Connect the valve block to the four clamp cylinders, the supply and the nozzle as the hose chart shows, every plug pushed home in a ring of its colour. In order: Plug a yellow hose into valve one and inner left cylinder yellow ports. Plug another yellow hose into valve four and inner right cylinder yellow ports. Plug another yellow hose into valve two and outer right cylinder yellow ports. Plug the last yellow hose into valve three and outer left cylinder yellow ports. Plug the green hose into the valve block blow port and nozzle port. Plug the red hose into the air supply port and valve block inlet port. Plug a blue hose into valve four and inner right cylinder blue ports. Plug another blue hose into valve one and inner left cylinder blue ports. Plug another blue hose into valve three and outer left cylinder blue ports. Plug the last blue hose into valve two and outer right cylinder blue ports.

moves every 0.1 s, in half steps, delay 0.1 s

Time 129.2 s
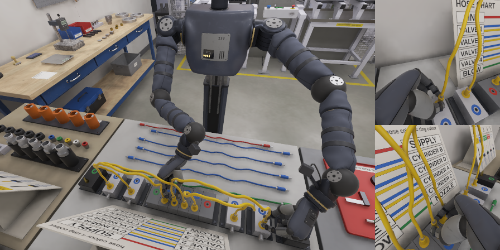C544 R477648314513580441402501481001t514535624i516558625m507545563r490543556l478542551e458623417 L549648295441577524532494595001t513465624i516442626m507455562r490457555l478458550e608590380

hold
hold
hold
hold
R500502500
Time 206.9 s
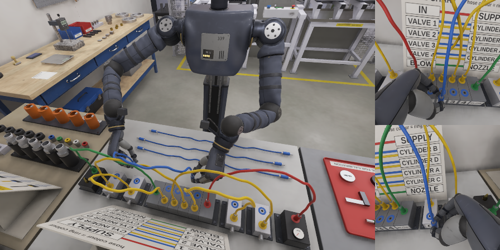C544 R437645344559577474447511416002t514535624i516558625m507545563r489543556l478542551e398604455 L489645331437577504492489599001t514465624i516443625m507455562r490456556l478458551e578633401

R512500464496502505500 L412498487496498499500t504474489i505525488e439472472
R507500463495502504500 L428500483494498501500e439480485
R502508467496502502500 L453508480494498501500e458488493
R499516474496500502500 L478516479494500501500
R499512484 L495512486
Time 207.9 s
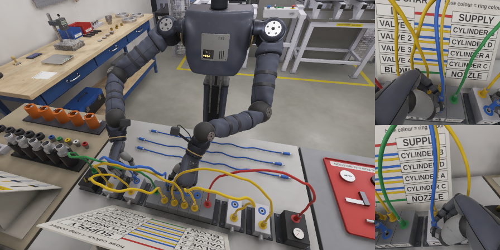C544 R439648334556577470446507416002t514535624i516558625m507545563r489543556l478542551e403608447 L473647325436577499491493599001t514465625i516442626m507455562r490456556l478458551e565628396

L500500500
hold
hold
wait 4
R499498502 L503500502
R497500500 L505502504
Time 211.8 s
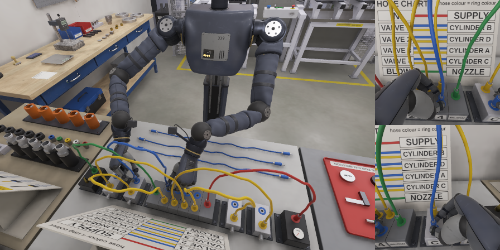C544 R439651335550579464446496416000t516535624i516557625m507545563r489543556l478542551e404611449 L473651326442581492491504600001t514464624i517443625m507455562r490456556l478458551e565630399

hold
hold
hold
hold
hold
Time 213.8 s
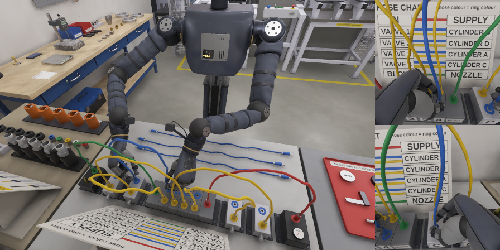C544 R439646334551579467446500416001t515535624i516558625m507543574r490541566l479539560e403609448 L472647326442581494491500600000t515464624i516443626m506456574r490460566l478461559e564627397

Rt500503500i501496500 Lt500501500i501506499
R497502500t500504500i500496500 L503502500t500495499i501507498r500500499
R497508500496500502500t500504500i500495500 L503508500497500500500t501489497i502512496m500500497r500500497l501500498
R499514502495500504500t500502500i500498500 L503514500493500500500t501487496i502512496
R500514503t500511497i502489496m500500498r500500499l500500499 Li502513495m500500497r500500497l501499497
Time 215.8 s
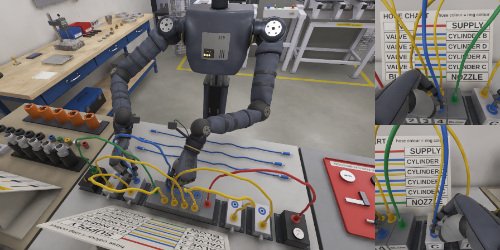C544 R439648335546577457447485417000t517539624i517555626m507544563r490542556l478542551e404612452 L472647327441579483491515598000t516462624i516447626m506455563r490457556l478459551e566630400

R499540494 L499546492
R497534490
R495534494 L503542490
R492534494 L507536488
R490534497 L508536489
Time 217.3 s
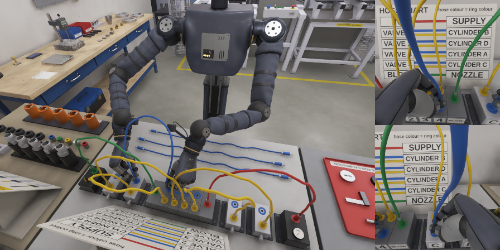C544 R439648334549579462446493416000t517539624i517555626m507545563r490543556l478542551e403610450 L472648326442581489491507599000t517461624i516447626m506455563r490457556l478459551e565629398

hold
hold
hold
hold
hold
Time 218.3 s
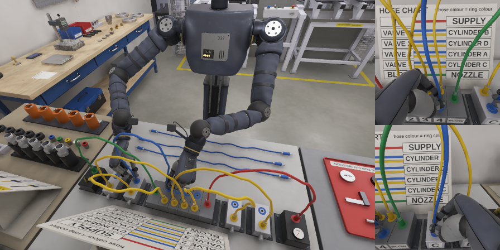C544 R439648334549579462446493416000t517539624i517555626m507545563r490543556l478542551e403610450 L472648326442581489491507599000t517461624i516447626m506455563r490457556l478459551e565629398

R494498501t500515494i502483493m500500502r500499502l500499501 L506500495t500486495i503515494m500500502r500501502l500500501
R482486507t499501498i500498497m500499507r500498506l500499503 L521488498t499499499i500500498m500502504r500501503l500501503
R473474522t498491500i498510500m500498508l501497506 L538476506t498508500i498489500m500501507r500502508l501502507
R477470555502500504500t498490500i498510499m500500506l501498507 L548468536501500496500t498509500i498489499m500500506r500501505l501501504
R495472584504498508500i498510500m499500505r500500502 L545472573502502491500t498508500m500500504e545518513
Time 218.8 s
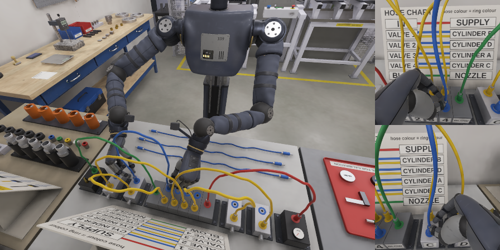C544 R435644342547580464447494416008t515530624i515563625m507543571r490541562l479539558e399607455 L480644331444582490491506599007t515469624i516437625m507456571r490459563l479460557e571631399

R509484582510498517500t499497501i499503500m500500502r500500502 L535486576500504480500t499504500m500500502r500500502l500500502e531510508
R513494562515496526500m500500502r500500502 L533494559503504470500t500501500i500499500m500500502e518496496
R510500540520494530500t500501500r500500502 L549500531503506465500m500500502r500500502
R505502524519494532500r500500502 L571500508503506465500m500500502r500500502l500500501
R500498513519494532500 L585500493502506464500
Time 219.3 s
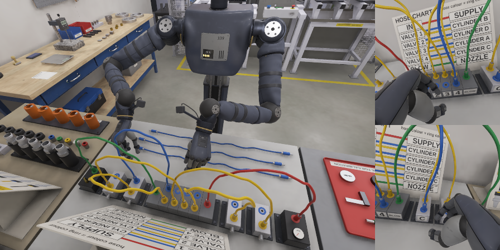C544 R436643356526594478451493413010t515529624i515565626m507543574r490541565l479539559e395602460 L495643342469595493497507600010t515471624i516435625m507457574r490459565l478461559e579630398

R498496506519494532500e506488462 L588496483502506464500r500501501
R496496502518494533500 L587498480502506464500
R495500504516494532500 L586498482502506464500
R497502510516494532500 L587500487500506463500e550472483
R500500517516494532500 L589498494499506464500
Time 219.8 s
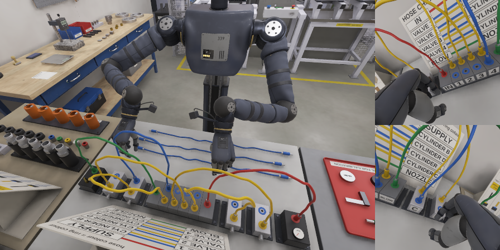C544 R434643358501600493458494410010t515529624i515565626m507543574r490541565l479539559e397600451 L518643337498600494504506600010t515471624i516435625m507457574r490460566l478461559e591623393

R502500521516496532500 L592502501499506464500
R502504524513496532500 L592504504498506466500
R501510528513494532500 L591508505496506465500
R502516531515494534500 L591514508497506463500
R502520534514494535500 L593520509496506465500e562478514
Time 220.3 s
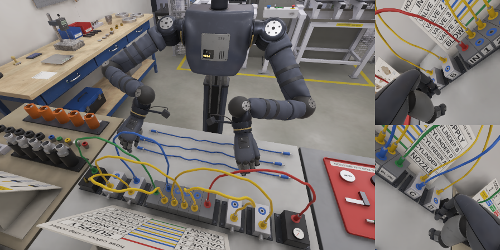C544 R433644366470595505464494407010t515529624i515565626m507543574r490541565l479539559e400600445 L544644338531595491512506599010t515471624i516435625m507457574r490460566l478461559e607618394

R504522535512494534500 L593522512496506465500
R504524535512496534500 L595524513496506465500
R502528534512496534500e513508482 L593526512495506466500
R502528534512494534500 L593528509495506466500
R502526531511494533500 L588526508495504466500
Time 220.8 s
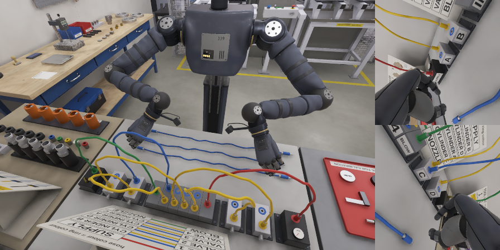C544 R432651377439578513472494404010t515529624i515565626m507543574r490541565l479539559e403603441 L574651341561578483520505598010t515471624i516435625m507457574r490460566l478461559e624613401

R504526528509496529500 L567524510494504471500
R503522522508496526500 L543520512494504475500
R503520520506496519500 L524518515496504479500
R504518518503498512500 L508518516498502486500
R503512512502500507500 L502512511
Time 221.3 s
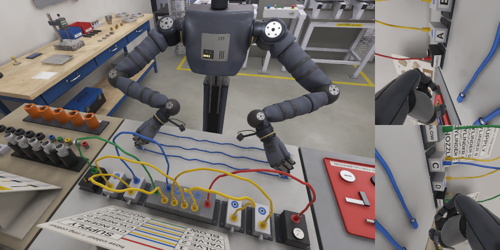C544 R433656382425565515476494403010t515529624i515565626m507543574r490541565l479539559e407607439 L583655344573565478524505597010t515471624i516435625m507457574r490460566l478461559e629612405

L499504504498500499500
hold
L500500500
R500502500 L500502500
R498520499501502498500 L501520498500502500500
R498538499501504498500 L502538497500506500500e502502504
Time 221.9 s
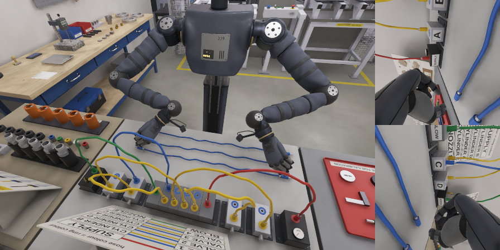C544 R433657382425564515475494403010t515529624i515565626m507543574r490541565l479539559e408608439 L583656345574564478524506597010t515471624i516435625m507457574r490460566l478461559e629613405

R501544498500504500500 L502544497
R501540498 L501540498
R500530500 L500532500
R499520502 L502520501
L500510503
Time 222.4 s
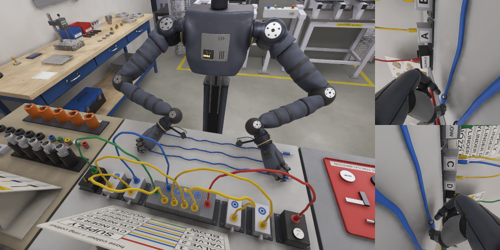C544 R433667382425564517473495404010t514529624i515565626m507543574r490541565l479539559e411613439 L584667344573564476527505596010t515471624i516435625m507457574r490460566l478461559e628615407

hold
Rt502499500 L500502500
hold
Rt502503500i501495500 Lt502497500i500503500
Rt502504501i501494500 Lt502496500
Ri501494500 Lt501496500i500504500
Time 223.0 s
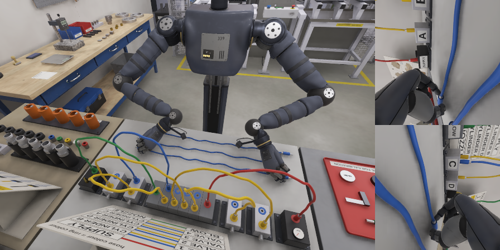C544 R433667382425564517473495404006t514531624i516561626m507543574r490541565l479539559e411613439 L584667344573564476527505596007t514469624i516437625m507457574r490460566l478461559e628615407

Rt501505500i500494500 Lt501496500i500504500
Rt501507500i500494500 Lt501496500i500504500
Rt502505499i501496499 Lt501496500i500504500
Rt503511497i502490496m500500498r500500499l500501499 Lt501500500i500501500
Rt503517494i503484493m500500497r500500497l501500497 Lt502494498i501506498m500500499r500500499
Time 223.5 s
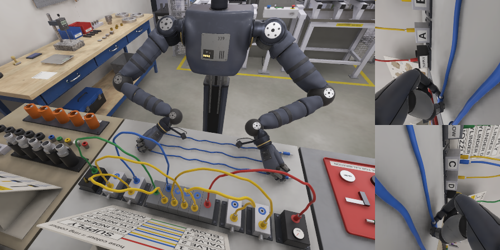C544 R433667382425564517473495404001t514534625i516558626m507544573r490541565l479539559e411613439 L584667344573564476527505596003t514466624i516441626m507456574r490460566l478461559e628615407

Rt503519493i503482492m500500497l501500497 Lt502488496i502512496m500500497r500500497l501500497
Rt503518493m500500497r500500497l501500497 Lt502491497i501508497
Rt503515495i503485494m500500497r500500497l501500498 Lt502494498i501506498m500500497r500500497
Rt503510497i502490497m500500497l500500498 Lm500500497r500500497l500500498
Rt502509497i501491497m500500497r500500497l500500498 Lm500500497r500500497l500500498
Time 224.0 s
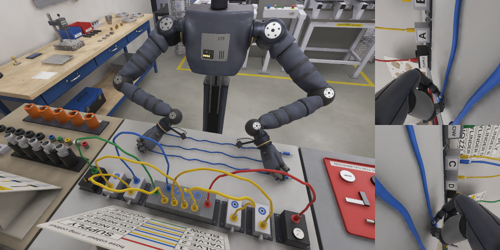C544 R433667382425564517473495404001t514534625i517557626m507544569r490540560l479539555e410613439 L584667344573564476527506596001t514466624i516442625m507456570r490460562l479460556e628615407

Rt502511496i501489496m500500497l500500498 Lm500500497r500500497l500499498
Rt502509497i501490497m500500497r500501497l500501498
R501500498t503510497m500500497 Lt501492498i501507498m500500497r500499498l500499498
R506496499t503515496i503486495l500501499 L494494501t502490497i502509497m500500497r500499498l500499498
R510488497t502513497i502488496m500501498r499501499l500501499e503492490 L492488501m500500497l500499498
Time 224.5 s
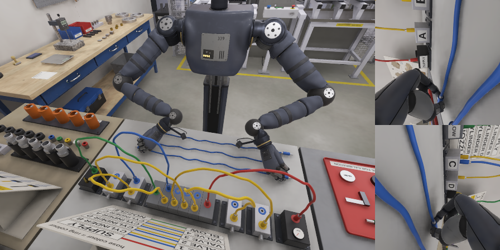C544 R433667382425564517473495404001t514534624i516557626m507544564r491541557l479540552e411613439 L583667344573564476527505596001t514465624i516442625m507456566r490459558l478459553e628615407

R510476497500500497500 L489476502500500503500t502490497i502510496m500499498r500499498
R508468496499500494500t502512496r499501499l500501499 L490468500502502507500m500499498
R504456495496500482500r500501499 L495456496505502516500
R500448493491500471500 L498448493509500529500t502489497i501509497r499499499l500500499
R497452490489500467500 L499452492509500534500
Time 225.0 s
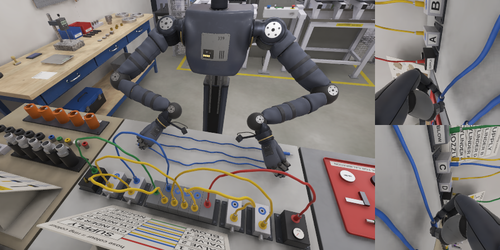C544 R435658381434574515473495404002t514534624i516557626m507545563r490543556l478542551e407608440 L581658344564574478527505596002t514465624i517442625m507455563r490458556l478458551e631611406

R497462488491500466500 L498460489509500534500
R496468485493500465500 L499466484512500534500
R497472480493500465500 L497472480513498532500
R498476479496502465500e477474520 L496476479515498534500t502489496i501511496r500499500e518470499
R498480479497504463500 L494480481516496532500t502490497i501510497
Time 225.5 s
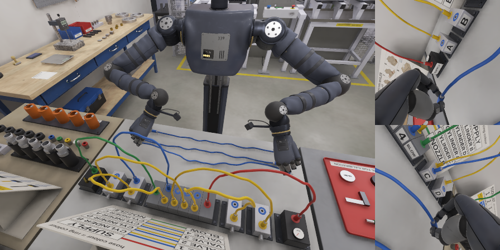C544 R435650376461592510471498404002t514534624i516557626m507545563r490543556l478542551e399602447 L579650340538592488525502597001t514465624i516442625m507455563r490458556l478458551e638603408

R500482477499504464500t502513496i502486495 L496482479517494530500t502489496i501511496
R501486476501504466500t502512496i502487495 L494486478517494530500t502490497i501510497
R501488476501506466500 L494488478517492530500
R504490475499508464500 L492490477519492529500
R504494475499510464500i502488496 L492492477517490530500
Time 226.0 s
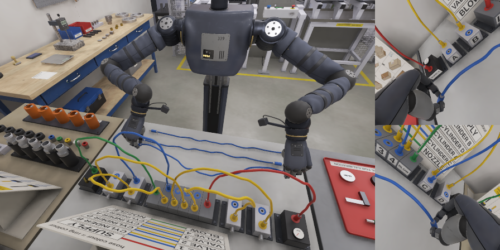C544 R437646369494599511467508406002t514534624i516557625m507545563r490543556l478542551e397599450 L576646335511599507519491598001t514465624i516441625m507455563r490457556l478458551e638600407

R504494475499510464500 L492494477517490530500
R504494475498510466500 L493494480515488531500
R506496475497512468500 L492496481512488531500
R508498476494512468500 L492498481512486531500
R510500477491512468500 L492500481509486532500
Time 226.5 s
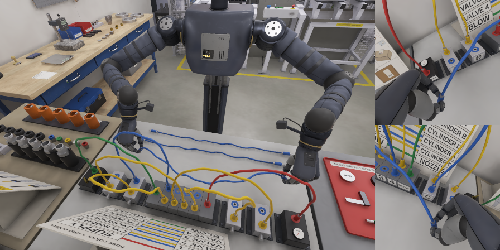C544 R440645362527596508462518409002t514534624i516557626m507545563r490543556l478542551e397600452 L573645329481596520512482598001t515465624i516441625m507455563r490457556l478458551e637601406

R513500480488512469500e498506513 L491500486505486534500
R516500479487514470500 L490500487503486532500
R519500482485514469500 L488502489502486531500
R526502482485512469500 L484504491501486533500
R536504479486514472500 L479502494501484533500e504510515
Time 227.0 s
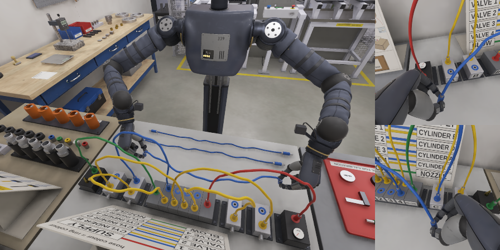C544 R447645355555583490456519412002t514534624i516557626m507545563r490543556l478542551e397604456 L567645326447583518504482598001t515465624i516441625m507455563r490457556l478458551e638605409

R551504475485514476500 L471502496499484529500
R571502468488512486500 L456502495497486518500
R587500460492508494500 L444502495497490508500
R591500451494506501500t502514496i502486495 L437500491496494502500t500491497i502511496
R589500447495506504500t502512496i502488495 L435502487496494499500
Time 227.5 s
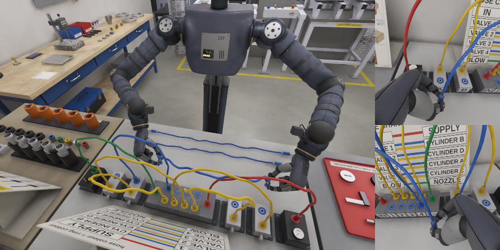C544 R468645344560577478450516415002t514534624i516557626m507545563r490543556l478542551e407614446 L553645323437577510496484599001t514465624i516442625m507455563r490457556l478458551e633610408

R589498447495504504500t502513496i502486495e564524431 L436500482494494498500
R588500446495504504500t502512496i502488495e567516430 L437498481493496500500
R586500442495504504500t502515495i502486494 L438498479494496501500
R581498441t502518494i503483493 L440500477496496499500
R569498444496502502500t503520493i504481492 L445500474494498498500
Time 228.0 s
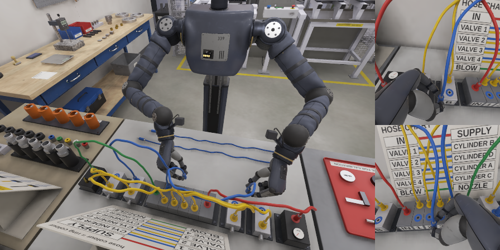C544 R489645330558577474447512416002t514534624i516557625m507545563r490543556l478542551e427619428 L538645318437577504492489599001t514465624i516442625m507455563r490457556l478458551e620616401

R551500448495502504500t503522492i504479491 L454502471493498500500
R527510460495502504500t504525490i502477489 L470508473493498500500
R509516472493502502500t506525490i500476488 L484516478
R501512486t507525490 L494512488497500500500
Rt506519494i503483493 L498504496497500500500
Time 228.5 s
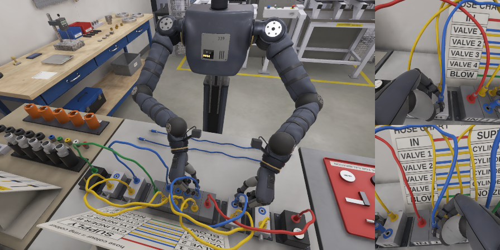C544 R497648320556577470446507416001t510535624i516556625m507545563r490543556l478542551e437619421 L531648311437578500492493599001t514465624i516442625m507455563r490457556l478458551e612618397

Rt506512497i502490497m500500499
R499500502
Rt504512496i502489496
hold
hold
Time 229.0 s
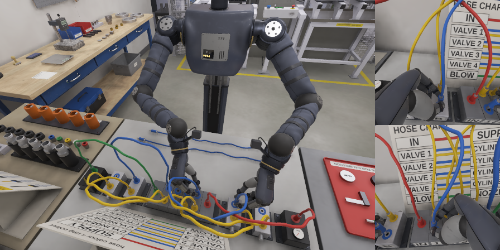C544 R496648320556577470446507416002t513534624i517557626m507545562r490543556l478542551e437619421 L531648311437578499491494599001t514465624i516442625m507455563r490457556l478458551e612619397

hold
hold
hold
hold
Rt501513497m500500501
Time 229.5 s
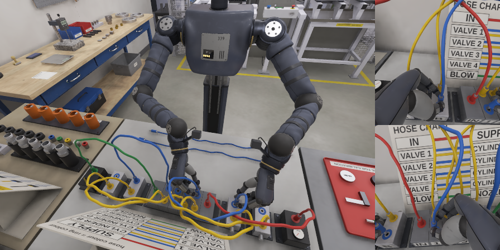C544 R496648320556577470446507416002t513534624i517557625m507545562r490543556l478542551e437619421 L531648311437578499491494599001t514465624i516442625m507455563r490457556l478458551e612619397

hold
Lt502490497
hold
hold
hold
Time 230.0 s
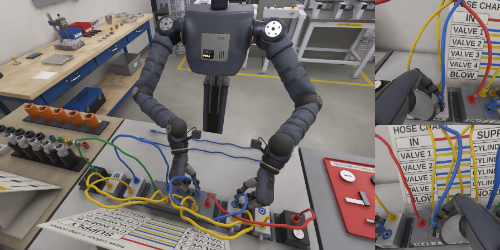C544 R496648320556577470446507416001t511534625i516557625m507545563r490543556l478542551e437619421 L531648311437578499491494599001t514465624i516442625m507455563r490457556l478458551e612619397

hold
hold
hold
hold
R499498502504498508500
R498498503508498513500 L500502500
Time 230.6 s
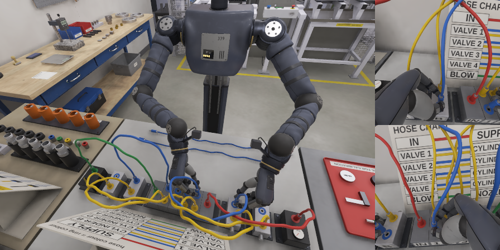C544 R496648320554579471446506416001t511534625i516557625m507545563r490543556l478542551e437618421 L531648311437578499491494599001t514465624i516442625m507455563r490457556l478458551e612619397

R499498502506500509500
hold
hold
hold
hold
hold
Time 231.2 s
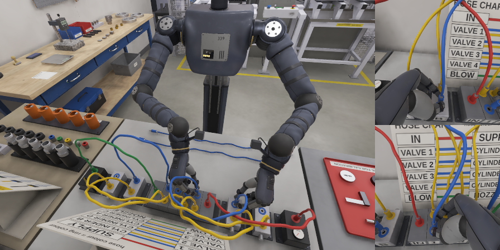C544 R496648320551582473446506416001t511534625i517557625m507545563r490543556l478542551e437617419 L531648311437578499491494599001t514465624i516442625m507455563r490457556l478458551e612619397

hold
hold
hold
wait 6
R500500503 L500502503
R500502503 L500504503
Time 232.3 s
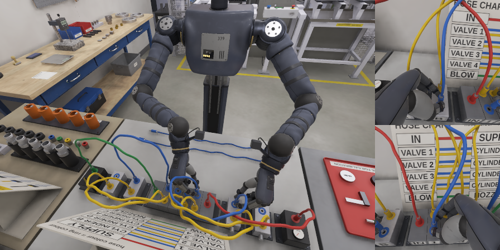C544 R496648320551582473446506416001t511534625i517557625m507545563r490543556l478542551e437617420 L531648311437578499491494599001t514465624i516442625m507455563r490457556l478458551e612619397

R499506502 L502506501
R500508500t502512496i502488496e496496499 L500508500
R502508501 L499510502
R499506502 L499508502
R499506502 L500506503
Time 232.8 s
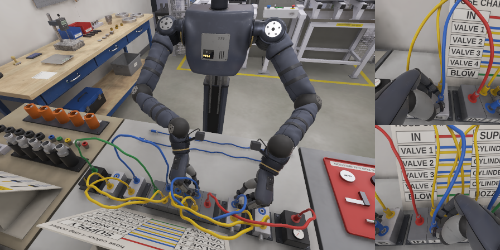C544 R496649321551582473446506416001t511534624i517557626m507545563r490543556l478542551e437617420 L531650311437578499491494599001t514465624i516442625m507455563r490457556l478458551e612619398

Lt502487496i502513495
Rt502514495i501487495 Lt502485495i503515494
Rt502516495i501485494 Lt502482494i503517493
Rt503519493i502482492 L500504500t502480493i503519492
R500502500502500501500t504523491i504478490 Lt503475490i503524489
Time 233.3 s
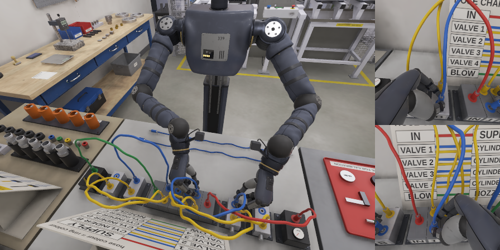C544 R496649321551581473446506416001t510535624i516556625m507545563r490543556l478542551e437617420 L531650312437577499491494599001t515465624i517442625m507455563r490457556l478458551e612620398

R504504495507500510500t505527489i505475488 Li503525488
R506504492511498516500t506528488i505474487
R505508494508498513500 L498508499497500498500t504475489
R498512496501500508500 L498512499495500496500
R497516498496500505500 L499516502495500496500
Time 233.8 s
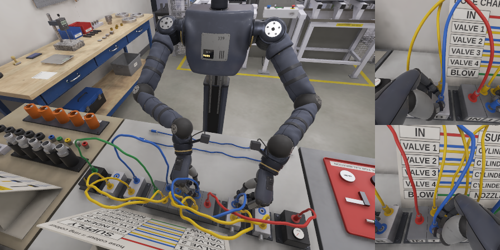C544 R497650320544587478446506416000t509536624i517556625m507545563r490543556l478542551e440615416 L531650312437578498491496600000t514464624i516443625m507455563r490457556l478458551e612620398

R497522498495500504500 L500520500495500496500
L500520497497500498500
R498516496
hold
L500514497
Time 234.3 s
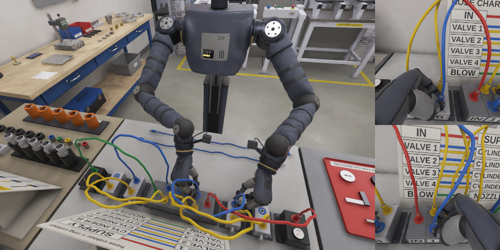C544 R497651320543587475446502416000t509536623i517556625m507545563r490543556l478542551e440616417 L531651312438578495491500600000t515464624i516443625m507455563r490457556l478458551e612621399

R498514496t506521493i503480491 Lt502481493i504519492
R498508496498500503500t502507498i501493498 L500506497t500493498i501507498
R498500496495500504500t500499500i500501500 L500496497t499501500i498499500
R500492497496502499500t500498500i500502500 L497486498t499502500i495498500
R500484500495502496500t500498500i500503500 L496480499t500502500
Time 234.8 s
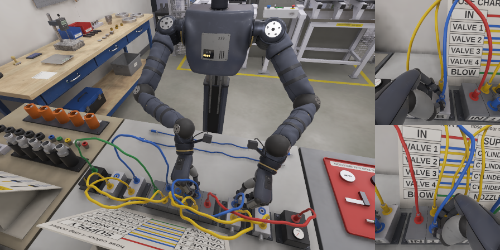C544 R496651320542587473446500416003t509533624i517557626m507545563r490543556l478542551e439616418 L531651312439579495491499600003t514466624i517441625m507455563r490457556l478458551e612621399

R502476501496500495500t500498500i500503500 L493472502i499499499e505488494
R502476504496500495500 L495474504
R502486501t501499500m500500501r500500501l500500501 L498484503
R500498500498500499500t503500500i499502500m500498504r500500503l500499504 L500496500t500501500i499499500m500501505r500502504l501501504
Rt504500501m500497505r500499504l500499503 Li499499501m500501504r500501504l500501503
